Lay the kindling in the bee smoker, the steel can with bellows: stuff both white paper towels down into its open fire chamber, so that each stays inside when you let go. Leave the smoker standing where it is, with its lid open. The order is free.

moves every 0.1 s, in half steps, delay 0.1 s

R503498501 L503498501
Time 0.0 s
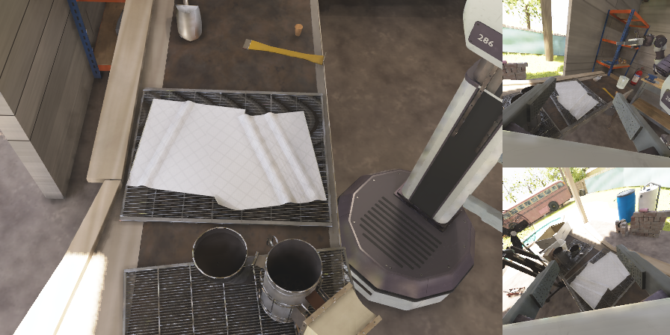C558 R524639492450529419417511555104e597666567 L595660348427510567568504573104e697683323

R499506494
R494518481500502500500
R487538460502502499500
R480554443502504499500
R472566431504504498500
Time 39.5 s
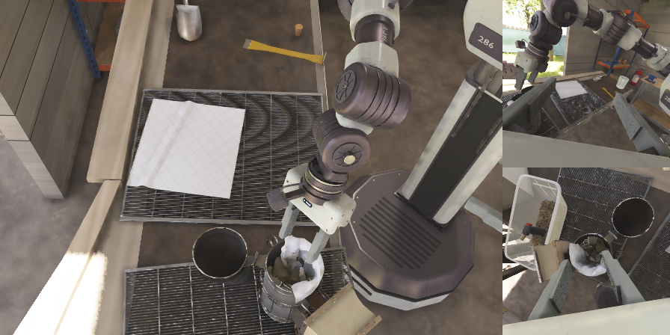C558 R526696332481592467435513575058e555627415 L595660347427510567568503573104e697683324

R502488506498500501540
R502498506500500500533
hold
hold
hold
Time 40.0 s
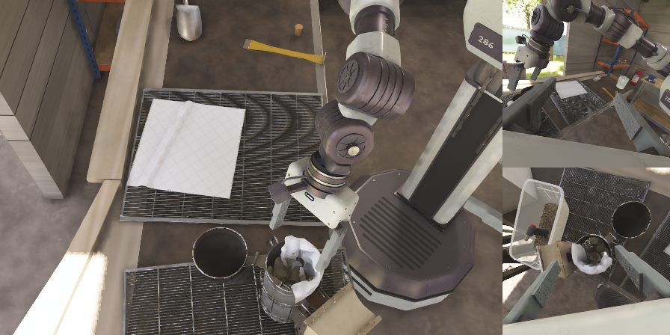C558 R526694332480592466434513574103e555625416 L595660347427510567568503573104e697683324

R506508508504504498491
R511516510507508497481
R518524512509512496500
R518526512509512496479
R519528514510512498500
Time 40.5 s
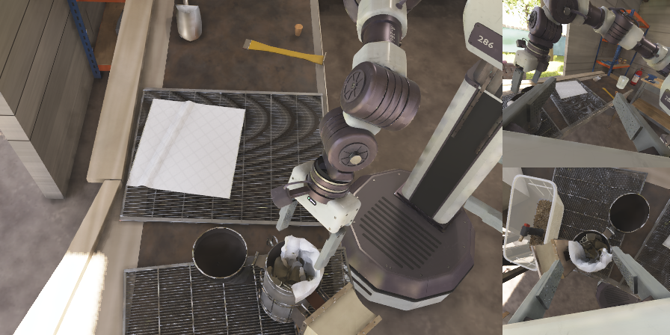C558 R528697333480594472439511579081e558626413 L595660347427510567568503573104e697683324

R518526516512512497486
R520526515511512495500e547522462
R520524515511512495484e548522464
R518526516510514498500
R520526515510514498488
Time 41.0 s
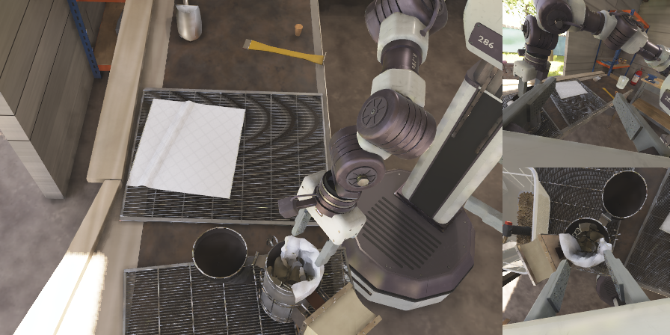C558 R532704335481597483448505585055e566630406 L595660347427510567568503573104e697683324

R517528514510510498500e541534469
R514530513507508497500e527526482
R509530516
R506530513
R502528510e494516501
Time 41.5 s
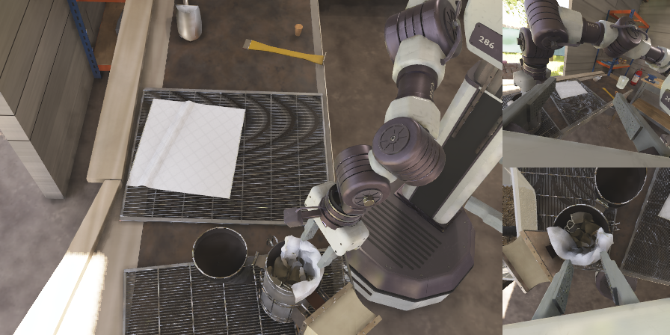C558 R535711337482598490455500589046e574636401 L595660347427510567568503573104e697683324

R501526508500500500488e497514499
R503514507
R503506507500500500490
R501506508500500500490
R499506507500500500490
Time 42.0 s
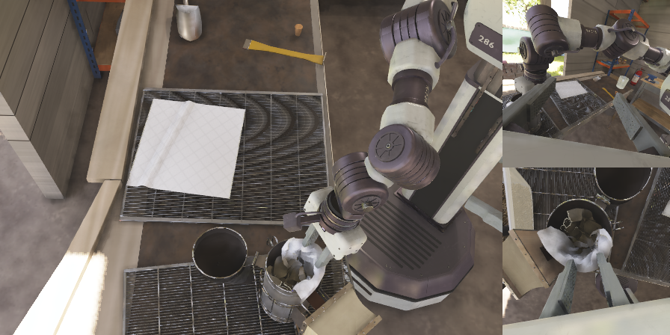C558 R535716337482598491455500589035e572637401 L596660347427510567568504573104e697683324

R499508507500500500490
R499508507498500501490
R499510507500500500490
R499510507500500500491
R501510506500500500494
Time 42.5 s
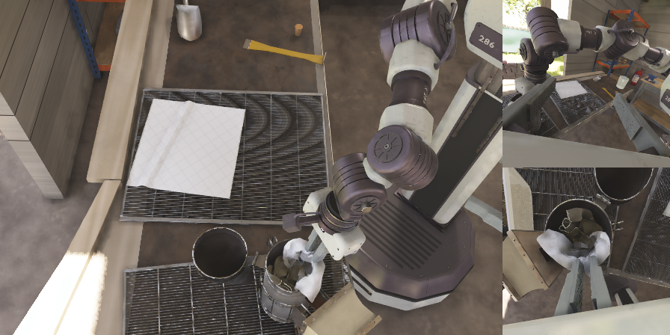C558 R535716337482598491455500589011e572638401 L595660347427510567568504573104e697683324

hold
R501506506500500500495
R501504506
R498496505
R493484503
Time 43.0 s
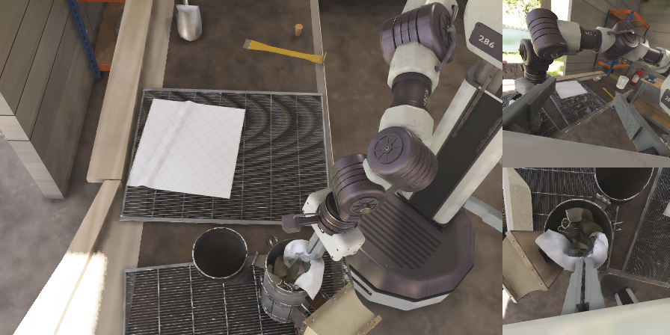C558 R535717337482598491455500589002e573639401 L595660347427510567568504573104e697683324

R492474501
R494470502
R499478507
hold
hold
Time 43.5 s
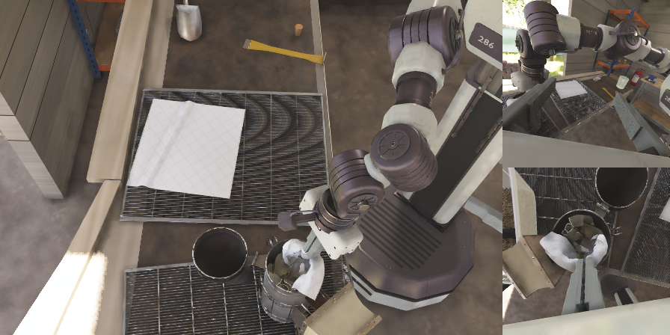C558 R533712336482598491455500589001e575638400 L595660347427510567568503573104e697683324

hold
hold
hold
hold
R504498509
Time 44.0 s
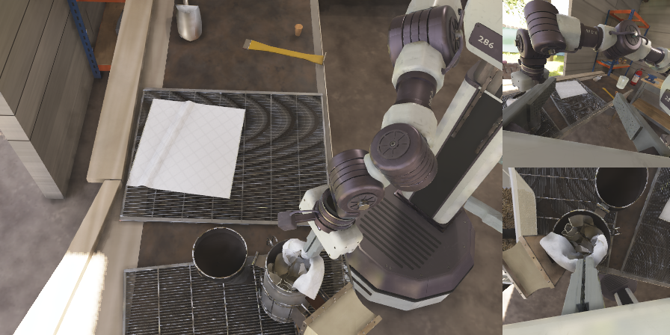C558 R533712336482598491455500589001e575638400 L595660347427510567568503573104e697683324

hold
hold
hold
hold
hold
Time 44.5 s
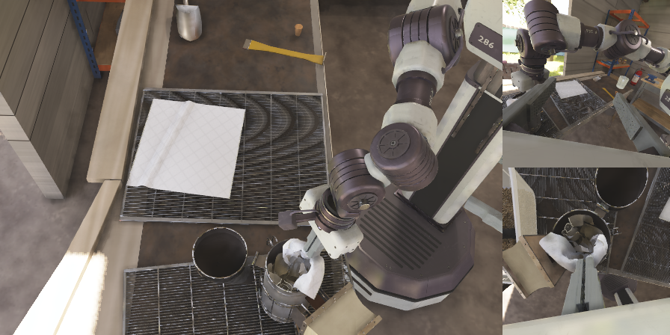C558 R533712336482598491455500589001e575638400 L595660347427510567568503573104e697683324

hold
hold
hold
hold
hold
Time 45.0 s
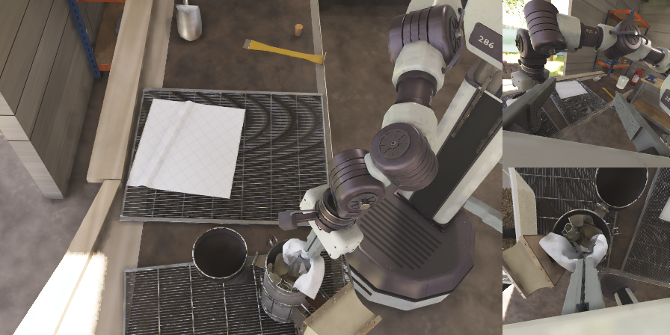C558 R533712336482598491455500589001e575638400 L595660347427510567568503573104e697683324

hold
hold
hold
hold
hold
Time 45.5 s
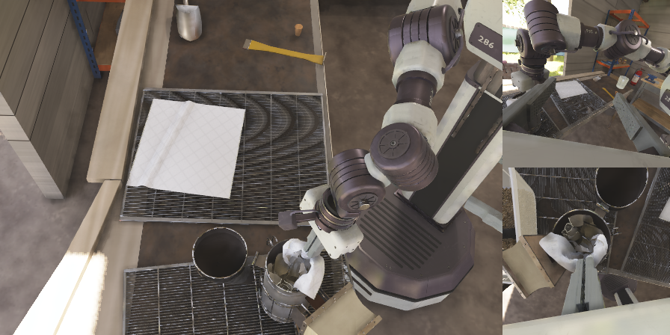C558 R533712336482598491455500589001e575638400 L595660347427510567568503573104e697683324

hold
hold
hold
hold
hold
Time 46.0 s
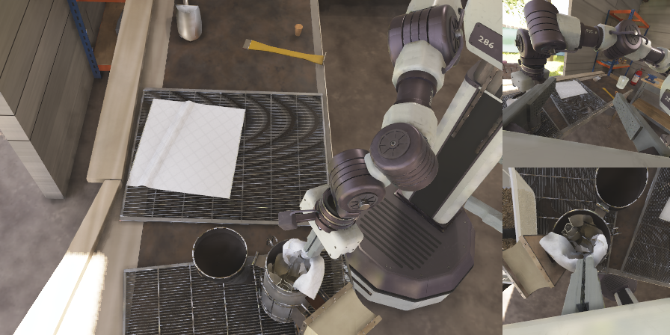C558 R533712336482598491455500589001e575638400 L595660347427510567568503573104e697683324

hold
hold
hold
hold
hold
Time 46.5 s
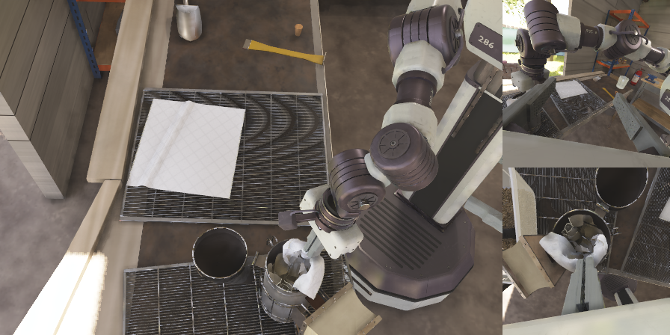C558 R533712336482598491455500589001e575638400 L595660347427510567568503573104e697683324

hold
hold
hold
hold
hold
